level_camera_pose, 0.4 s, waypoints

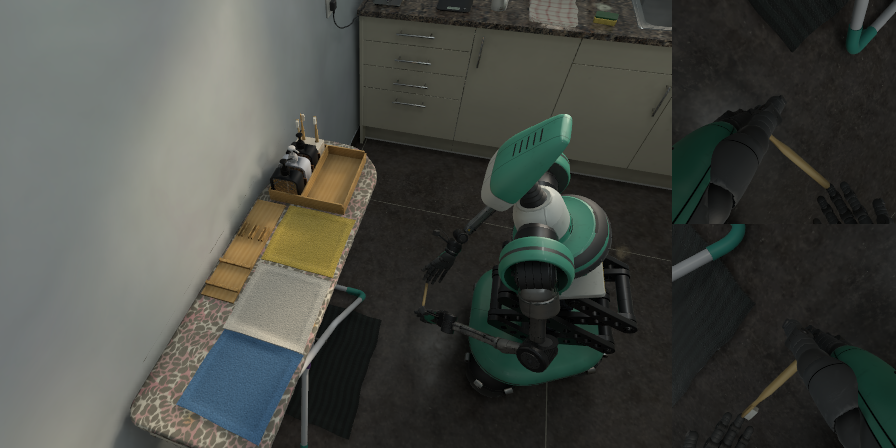R 353 1604 1021, -37 24 -90, -27 90 35, 30, tips 56 104 74, 27 144 97, 4 153 102, -18 145 97, -40 123 85. L 328 1601 919, 19 25 95, 43 -89 15, 27, tips 55 -104 75, 26 -141 101, 4 -152 103, -18 -145 97, -40 -123 85. Base. Camera 1903, -4 76 65, 100 5 0
R588901505463524410473590535030t500500500i500500500m500500500r500500500l500500500 L582900480519525595543411515027t500500500i500500500m500500500r500500500l500500500 B500500500

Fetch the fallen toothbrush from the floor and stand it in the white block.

R583892506461522411468588536026i500500501m500492508 L578892482518522596548413511024t500500501i501497496m500508508
